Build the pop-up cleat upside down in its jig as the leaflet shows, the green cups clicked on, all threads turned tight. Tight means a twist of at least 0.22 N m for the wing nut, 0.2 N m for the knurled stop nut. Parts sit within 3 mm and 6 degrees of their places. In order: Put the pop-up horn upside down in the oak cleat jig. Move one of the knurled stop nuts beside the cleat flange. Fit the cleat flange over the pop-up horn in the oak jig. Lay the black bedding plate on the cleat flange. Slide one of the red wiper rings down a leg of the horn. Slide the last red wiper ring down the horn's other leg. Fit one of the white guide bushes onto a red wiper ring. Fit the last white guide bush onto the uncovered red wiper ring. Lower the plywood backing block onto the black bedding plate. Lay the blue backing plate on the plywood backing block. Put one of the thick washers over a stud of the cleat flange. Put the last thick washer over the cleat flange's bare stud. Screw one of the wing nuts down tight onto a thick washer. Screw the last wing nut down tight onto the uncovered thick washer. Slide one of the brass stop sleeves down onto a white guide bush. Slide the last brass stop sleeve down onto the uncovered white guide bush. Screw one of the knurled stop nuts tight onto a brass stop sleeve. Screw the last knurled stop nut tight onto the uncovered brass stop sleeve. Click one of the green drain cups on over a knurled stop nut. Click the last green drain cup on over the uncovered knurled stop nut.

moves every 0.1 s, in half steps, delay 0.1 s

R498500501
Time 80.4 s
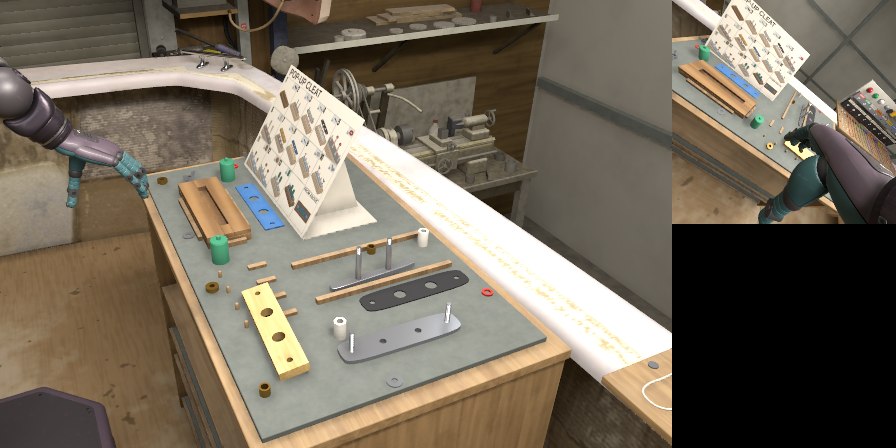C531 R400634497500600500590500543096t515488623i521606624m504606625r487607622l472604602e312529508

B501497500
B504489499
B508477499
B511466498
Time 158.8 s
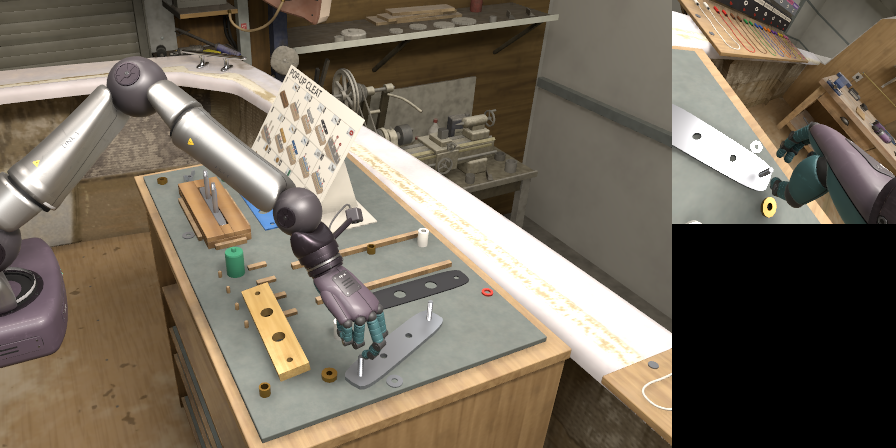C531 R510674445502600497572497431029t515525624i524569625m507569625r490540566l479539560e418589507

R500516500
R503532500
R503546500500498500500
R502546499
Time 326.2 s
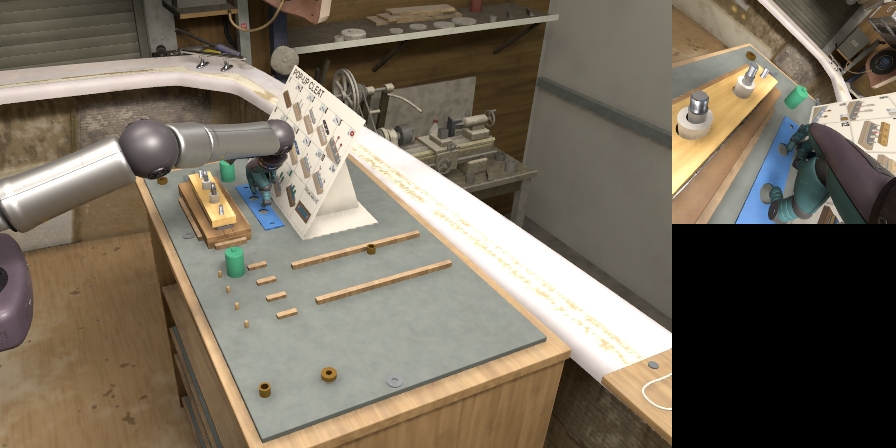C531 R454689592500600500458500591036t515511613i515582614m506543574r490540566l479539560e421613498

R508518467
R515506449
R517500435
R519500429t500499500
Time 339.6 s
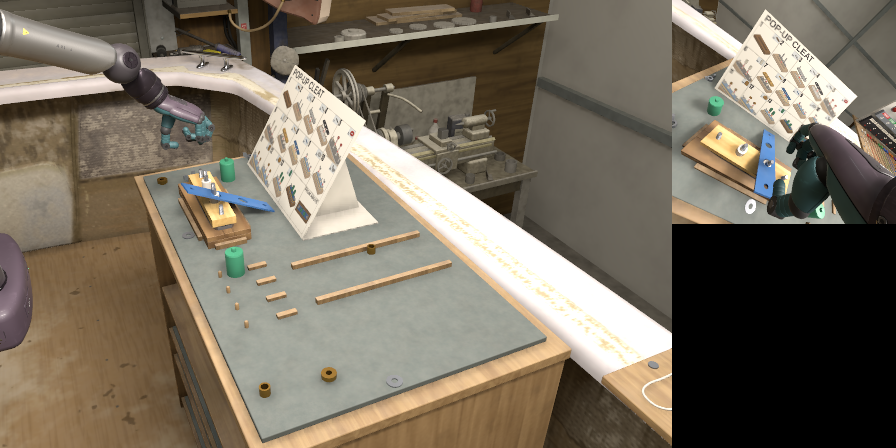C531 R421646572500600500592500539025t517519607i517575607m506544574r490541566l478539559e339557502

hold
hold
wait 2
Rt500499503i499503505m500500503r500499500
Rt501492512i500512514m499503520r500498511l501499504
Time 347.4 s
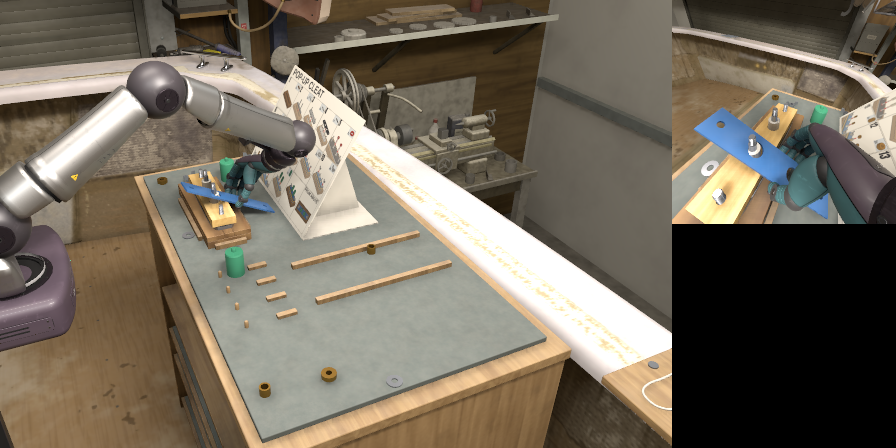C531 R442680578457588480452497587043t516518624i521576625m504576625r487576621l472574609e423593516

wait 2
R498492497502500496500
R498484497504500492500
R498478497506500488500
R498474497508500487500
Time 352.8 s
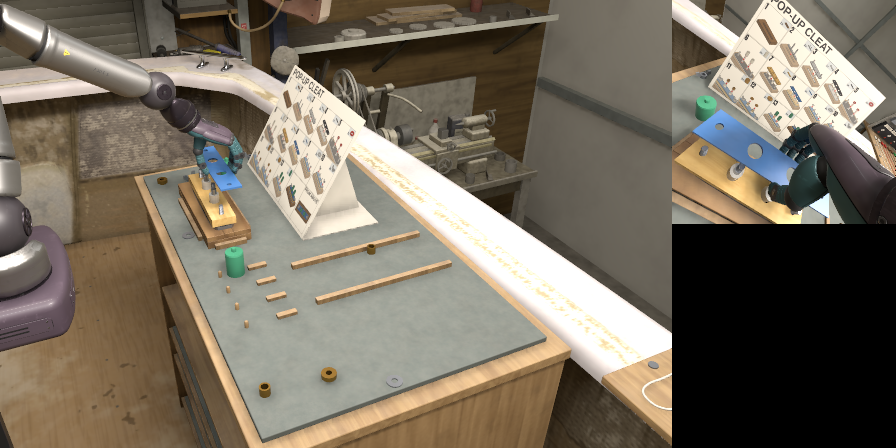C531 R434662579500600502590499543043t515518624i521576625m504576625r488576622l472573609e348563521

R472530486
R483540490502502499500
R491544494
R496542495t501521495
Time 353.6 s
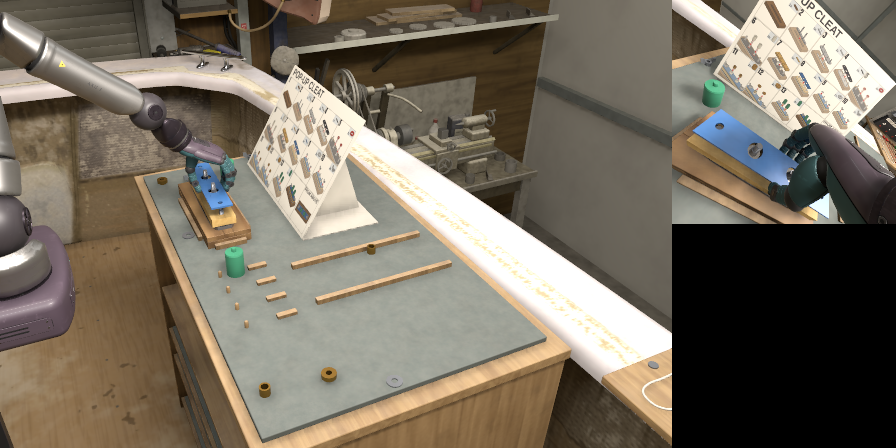C531 R429672577501600502591498541043t515518624i521576625m504576625r488576622l472573609e346566524

hold
hold
hold
R499502498501500502500
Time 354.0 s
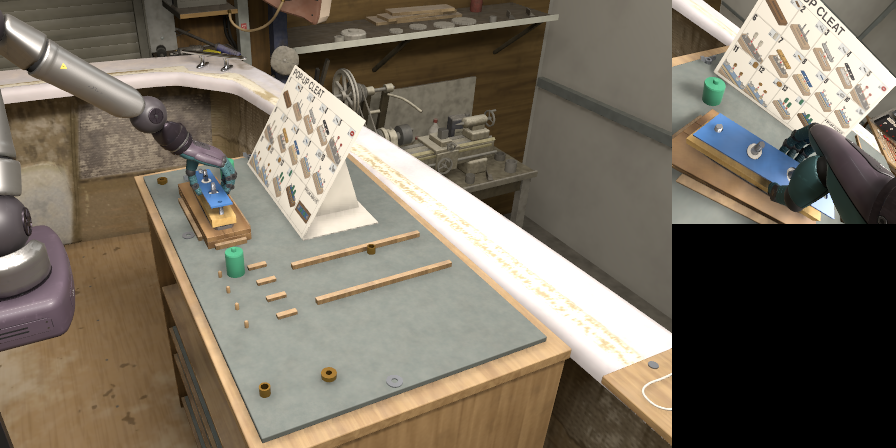C531 R429673577501600502591498541043t515518624i521576625m504576625r488576622l472573609e347566525

R497500500502500503500
R496500498505500504500
R495500496505498504500
R498498494507498502500
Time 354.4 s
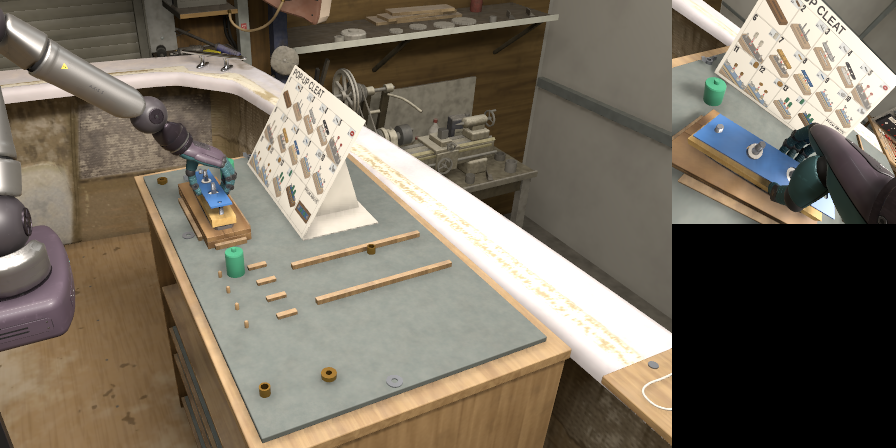C531 R429674577500600503591499541043t515518624i521576625m504576625r488576622l472573609e348566525

R498498491
R500500493507500502500
R501500492507502502500
R502500493
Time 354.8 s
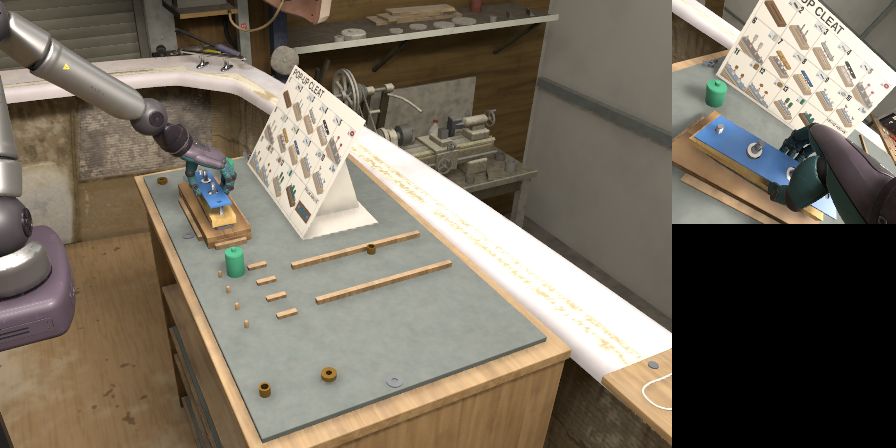C531 R429674577499600506591499541042t516518624i521576625m504576625r488576622l472573609e350564523

R504500495505502504500
R505498496t501521496l500499500
hold
R503500500
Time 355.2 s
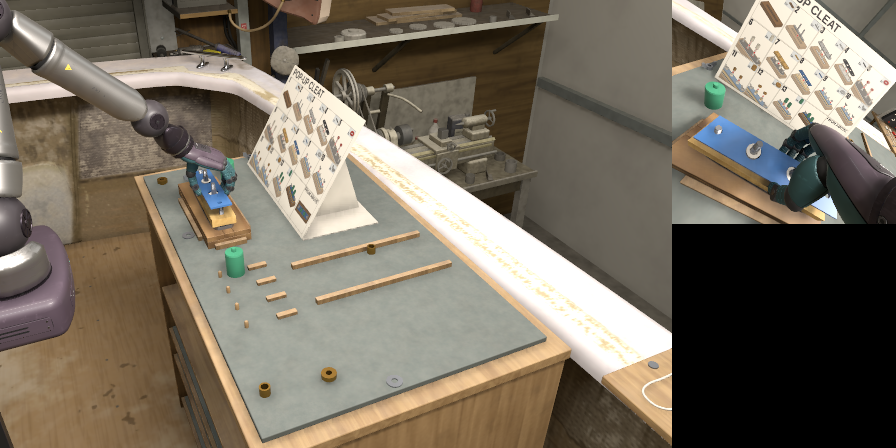C531 R429674577497600509591499540042t516518624i521576625m505576625r488576622l473573609e353563522

R503500500500498500500
R501500502
R498496501
R496496498
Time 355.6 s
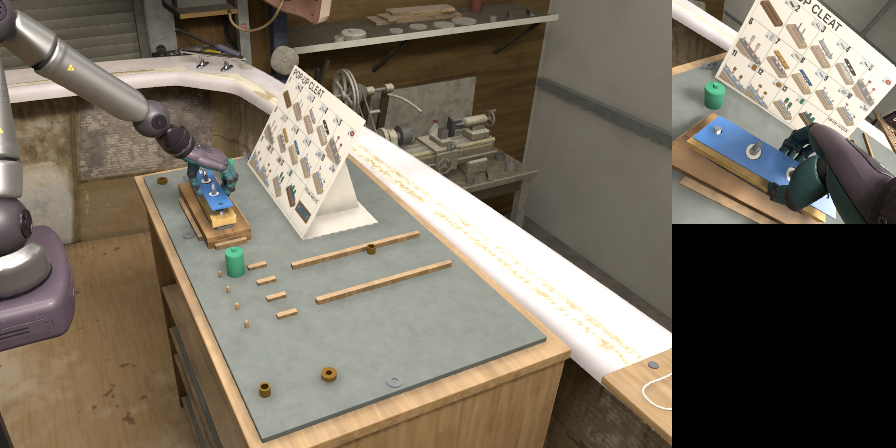C531 R430674577497600509591499541043t516518624i521576625m505576625r488576622l473573609e354563522

R495496496502502499500
R496498495
hold
hold
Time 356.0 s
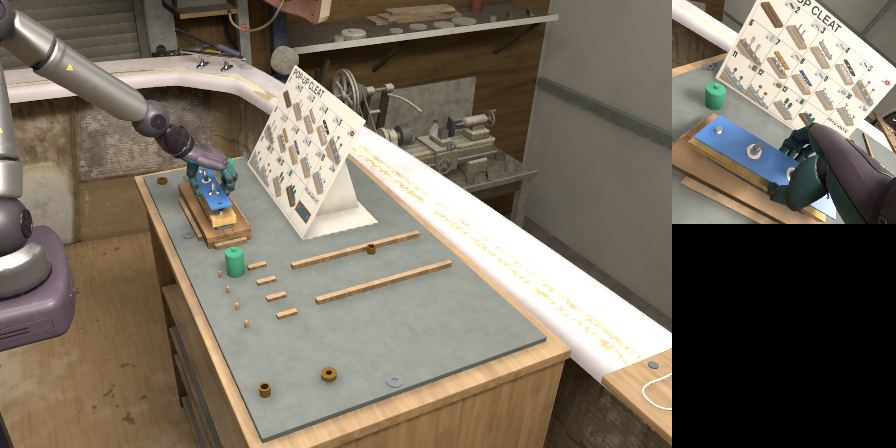C531 R429674577497600509591499541043t516518624i521576625m505576625r488576622l472573609e353563521

hold
hold
R498498497501500502500
R496498495
R497498492504498502500
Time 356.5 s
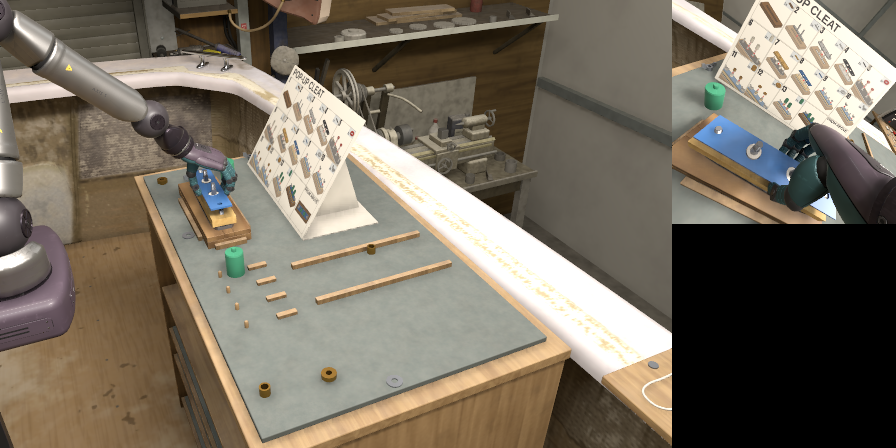C531 R429674577497600509591499540043t516518624i521576625m505576625r488576622l472573609e353563522

R500498493504498502500
R502498493
R504498495504500502500
R505498496504502502500
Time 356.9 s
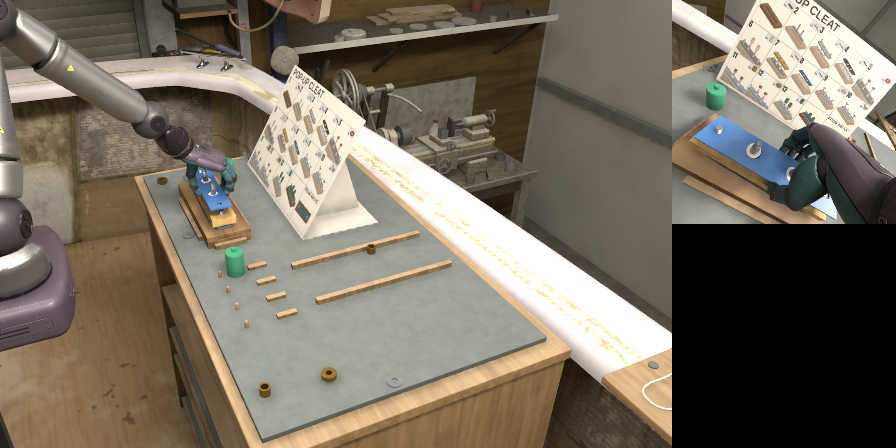C531 R429674577496599511591499541042t516518624i521576625m505576625r488576622l473573609e355562520

R503498498504502502500
R504498499504502502500
R501498502506502501500
hold
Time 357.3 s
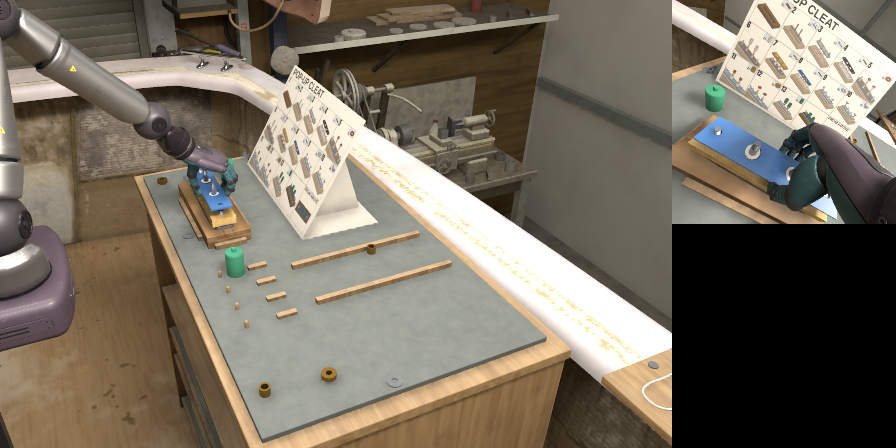C531 R429674577495599512591499541043t516518624i521576625m505576625r488575622l473573609e357561519

R497496502503500500500
R496498501
R494498499
R493498498
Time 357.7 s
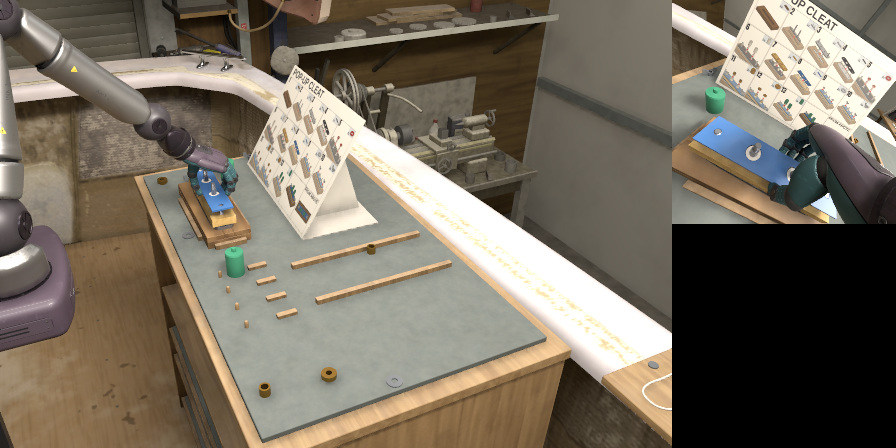C531 R429674577495599514591499541043t516518624i521575625m505576625r488576622l473573609e358561519

R495498496
R496498495t502522495i499489498m500494499r500497499l501499500
R501498494
hold
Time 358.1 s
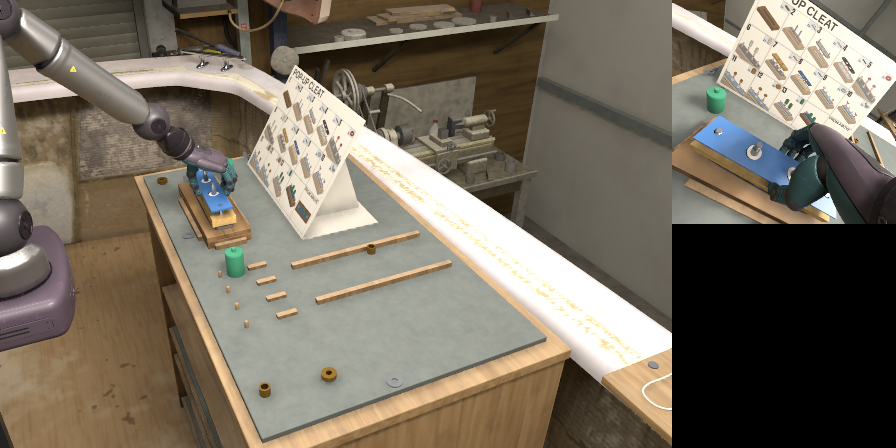C531 R429674577495599514591499541043t515518624i520576625m504576625r488576622l473572609e357561519

hold
hold
hold
R500502497501500502500
R500508497502500503500
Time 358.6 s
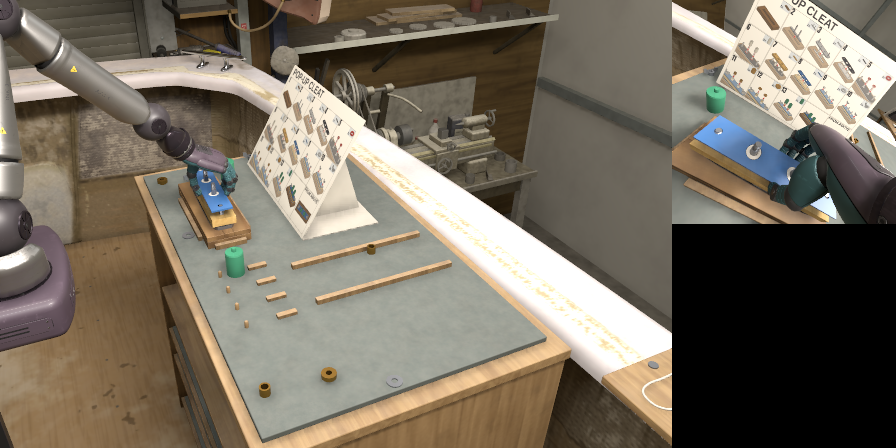C531 R429674577495599514591499541043t516518624i520576625m504576625r488576622l473572609e358561518

R500512497
R500514497
R498510497
hold
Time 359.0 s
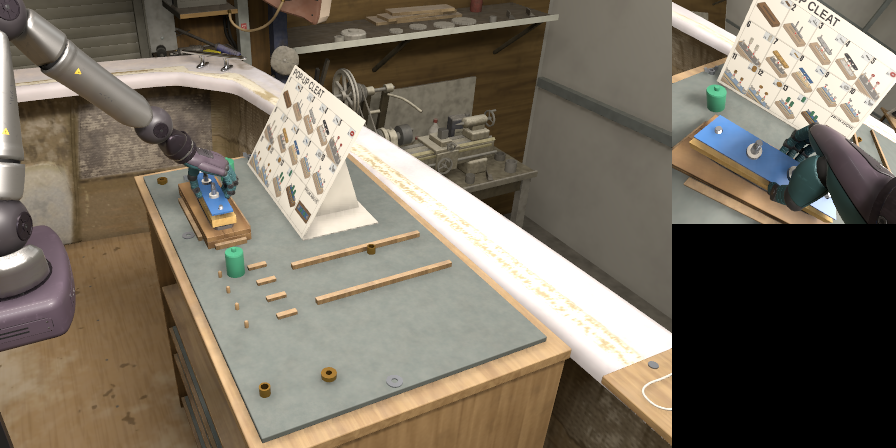C531 R429676577493599515591500541043t516518624i520576625m504576625r488576621l473572609e360561518

hold
hold
R498504497498500501500t501511498i500494499m500497499r500499500
Rt499500500i500499500m500499500r500500501
Rt500498500i500502500m500502500r500502500l500502500
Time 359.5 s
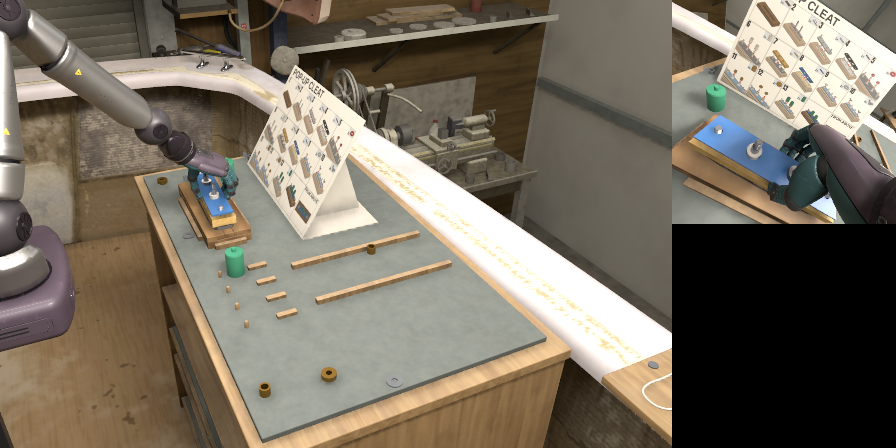C531 R429676577494599515591499541043t516517624i520576625m504576624r488576622l473572609e361561518

R498502497t500497500i500504500m500505501r500504500l500505500
Rt500492500i500509500m500510501r500509499l500514500
Rt500493500i500507500m500509501r500507500
Rt500496500m500504500l499508500
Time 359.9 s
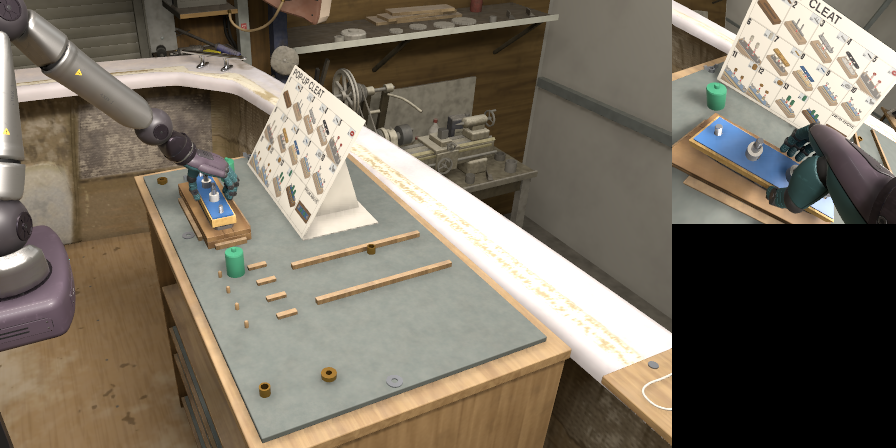C531 R429677577493599514591500541057t516511625i520583625m504583625r488583621l473582610e361561519

Ri501500500
Rm500499500
hold
R499486498
R499466498
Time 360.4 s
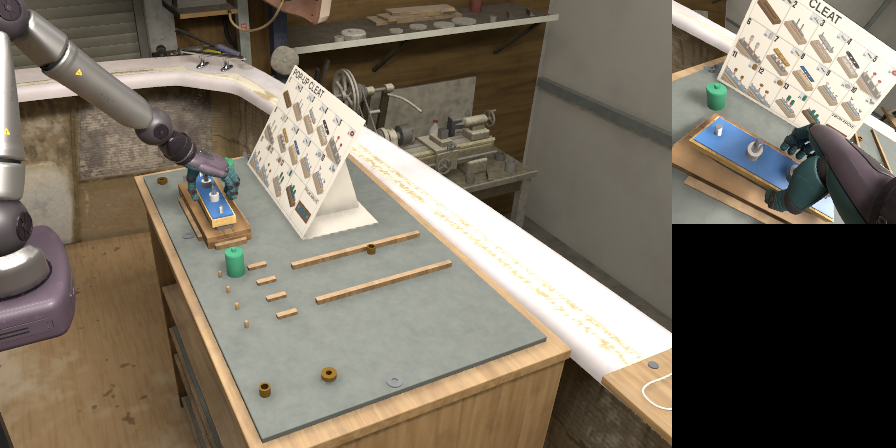C531 R429677577493599515591500541061t516509624i521584625m504585625r488585622l472587610e361561519

R499444498496500498500
R499428498488500494500
R498426501480500490500
R497436502474500489500
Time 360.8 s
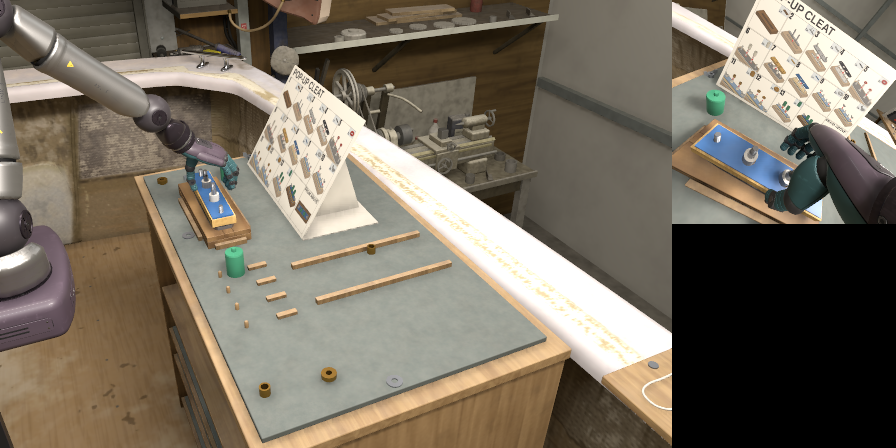C531 R429669577495599511591500541061t516509624i521584625m504585626r488585622l472587610e356560517

R498454501477500489500
hold
hold
hold
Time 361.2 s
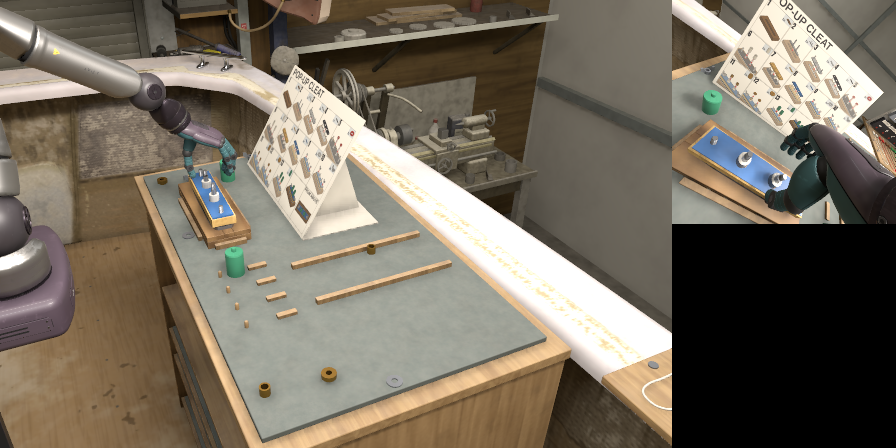C531 R429662577499600501591500541061t516509624i521584625m504585626r488585622l472587610e345563519

hold
R499498498
hold
Ri499501500m500499500
Rt499495501i498507501m500488496r500494499l500499500
Rt499488500i496514500m500467479r500473488l502482499
Rt500483499i496517498m501463461r501461469l506460486
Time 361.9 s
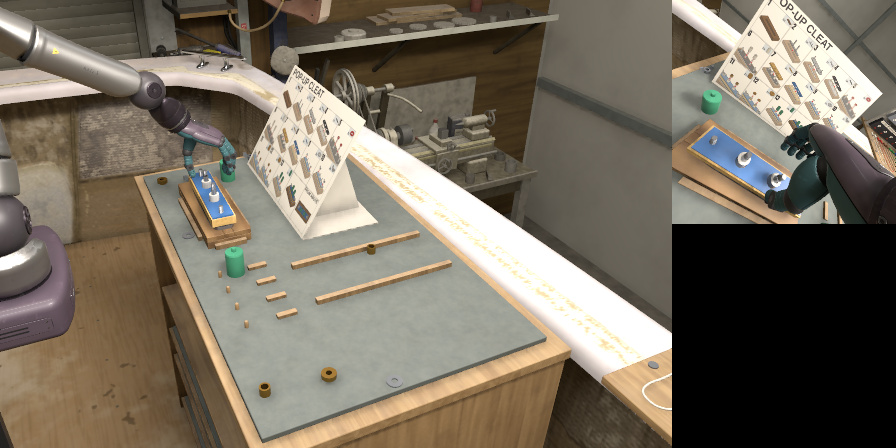C531 R429662577500600500591500541061t515507625i520587626m504581624r488583621l472587610e344563519

Rt500485498i496513498m502476458r502466455l507456461
Ri498507498m501492473r501484460l503474454
Rt500496499l501494469
Rm500499496r501500492l500501490
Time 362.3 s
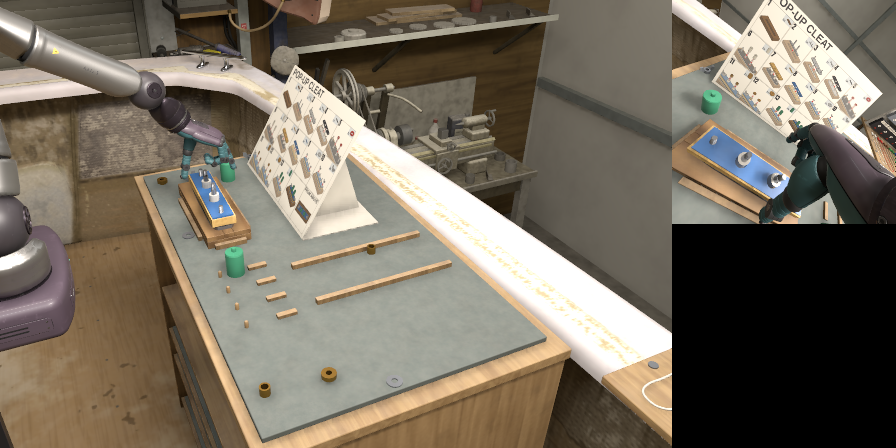C531 R429662577500600500591500541070t515489623i515605624m506544578r489540575l479537573e344563519

Rl501500498
Rr500500499l501500498
Rr500500499l500501497
Rt500501501i499498501l500501498
R506492488t500512502i499483499
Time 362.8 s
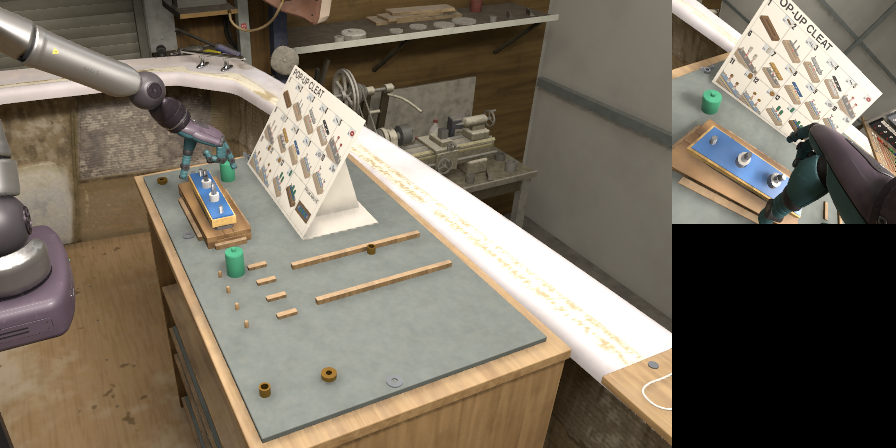C531 R429662577500600500591500541072t515488623i515605624m506543574r490540566l479539560e344563519

R515480474500502500500t500514502i500482498
R538480444500504500500t500513501i500487494
R562492412500506500500i501488484
R582508385500508500500i501489486
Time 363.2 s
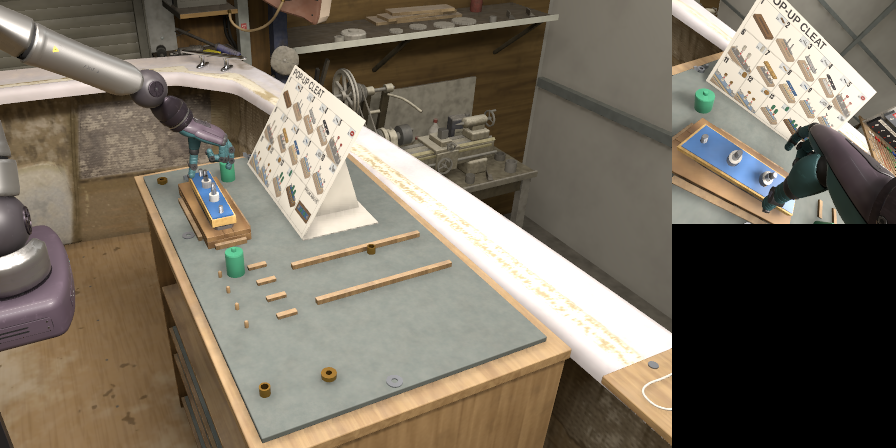C531 R432659573500600500592500540046t515503627i515585620m506543574r490540566l479539560e345561517

R592518369500510500500t500501497i501491491
R596522364500510500500t501505492i501498498
R598522363500510500500t501511484i500498500
R596522364500510500500t500510484
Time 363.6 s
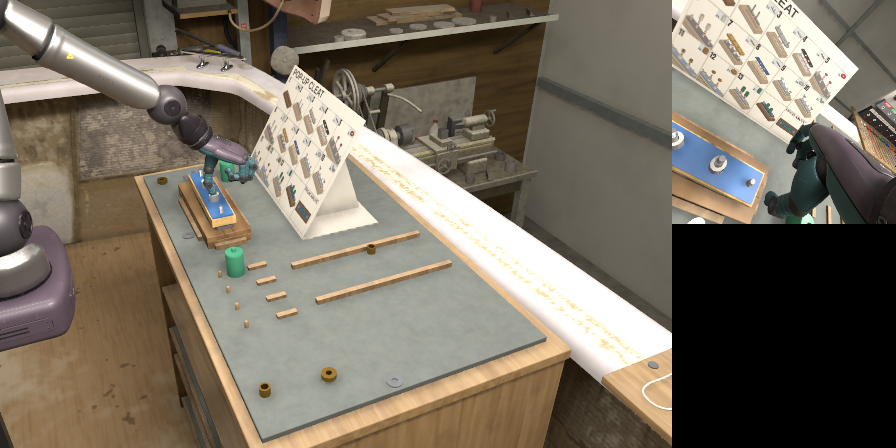C531 R446662553499600500594501535035t516508620i516575608m506543574r490540566l479539560e357557511

R594522365499510498500t500509490
R593520367500510497500t499499502i500497499r500500499
R591520368500510497500t500503501i501494498m500500498r500500498l500500498
R591520368502510499500t500502498i500500499m500501500r500501500l501500500
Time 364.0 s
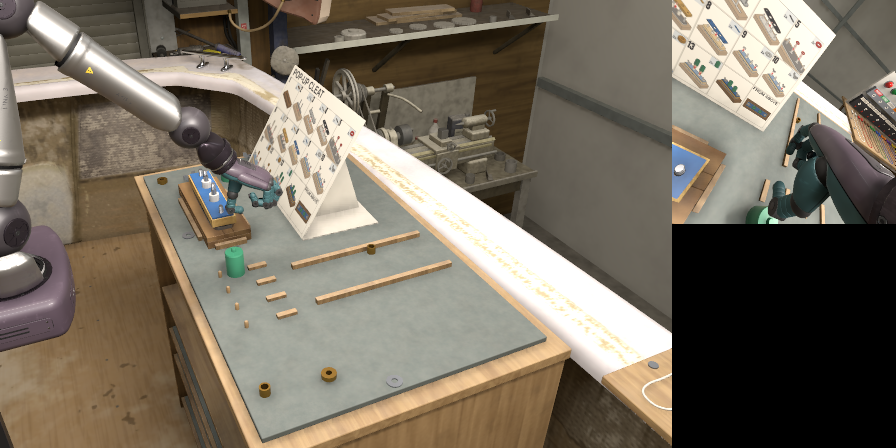C531 R459665535500600499595501531025t516517608i516573608m506543574r490540566l479539560e371555503

R591520368500510500500t500506495i500498499m500500498r500500499l500500499
R593520367500510500500t500499498i499503501m501500500e588512435
R595522363500510500500t501500499m500500501r500500501l500500501
R596522361502512499500t501500500
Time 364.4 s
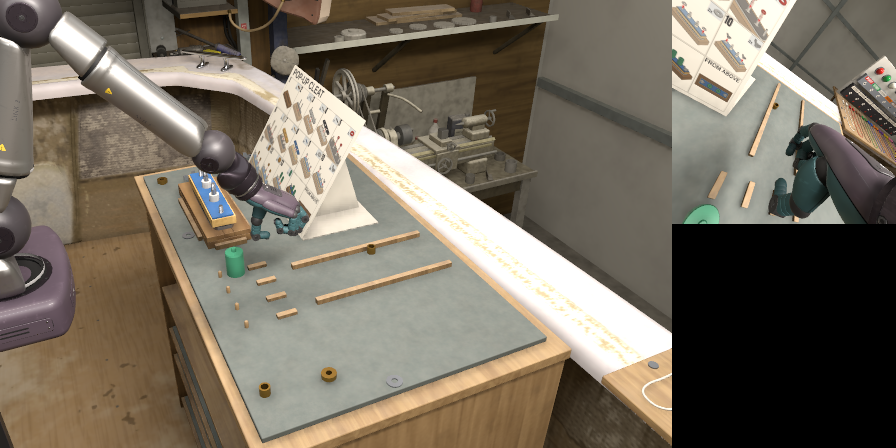C531 R473669515500600499596501527021t516521606i517570607m506543573r490540565l479539558e386556492

R597522359502512499500
R597522359502512499500
R597522359500510500500
R596522361499510498500
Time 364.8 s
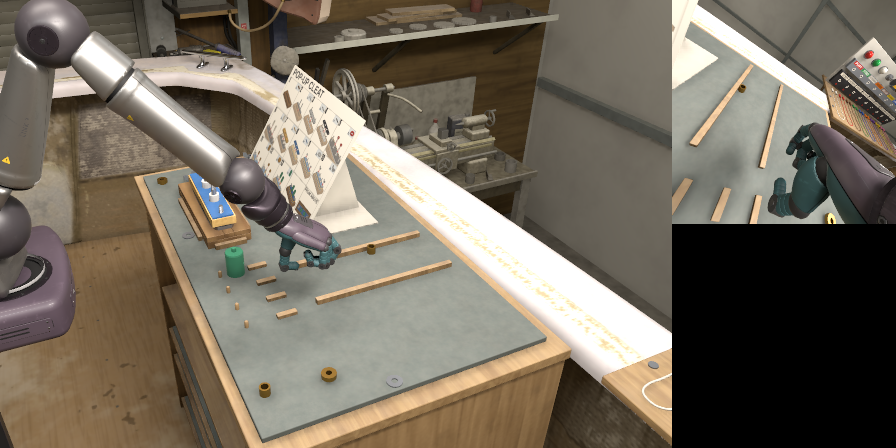C531 R491673491499600500598501520022t517521606i517573607m506544574r490540566l479539560e399560481

R596522361499510498500
R595522363499510498500
R596524361500510500500
R595524363500510500500e572568449
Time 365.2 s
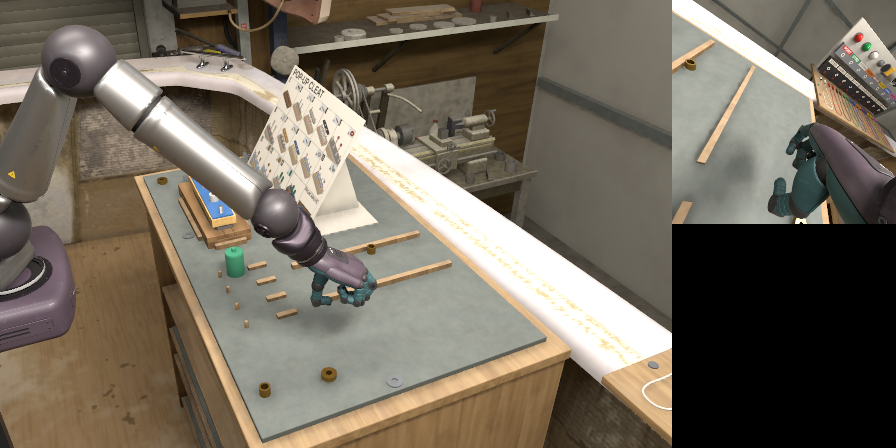C531 R504676472499600499599501516022t517521606i517573607m506544574r490540566l479539560e411567470

R594522365500510497500e572574452
R586524374500510497500e565574457
R567532403500508497500e555568460
R544538432e542558466
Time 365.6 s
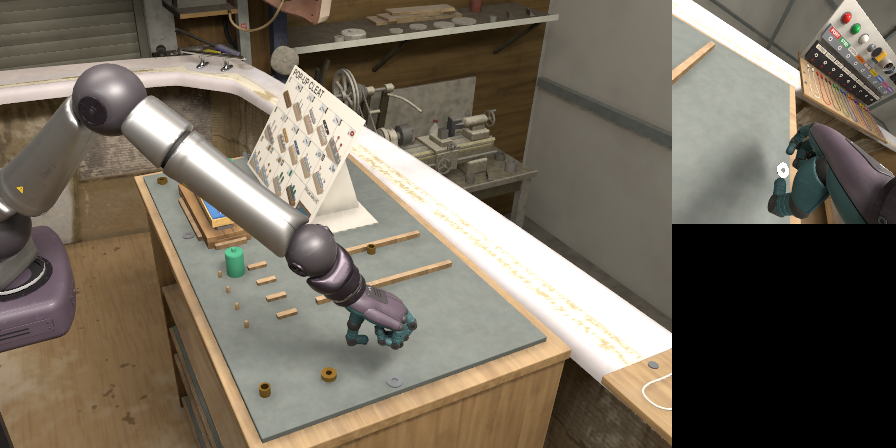C531 R519680451499600500599501510022t517521606i517573607m506544574r490540566l479539560e422578462

R524530465e525538479
Re513520490
hold
hold
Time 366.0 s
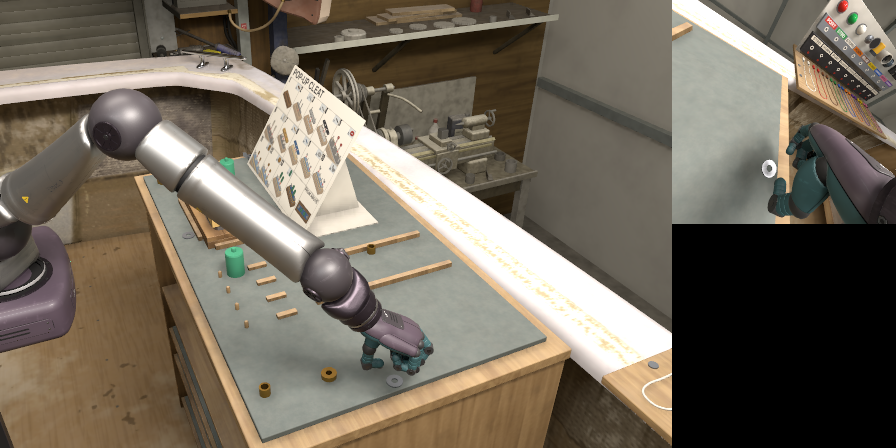C531 R525685442500600500600500508022t517521606i517573607m506544574r490540566l479539560e427585458

hold
hold
hold
R497498502
R495496504
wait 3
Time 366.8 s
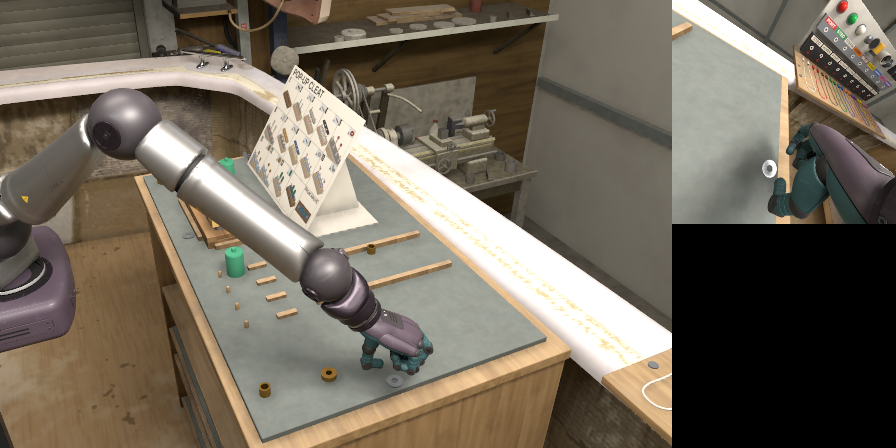C531 R525685442500600500600500508022t517521606i517573607m506544574r490540566l479539560e427585458

hold
R500516503
R501532504
R501544504500502500500
R501546502
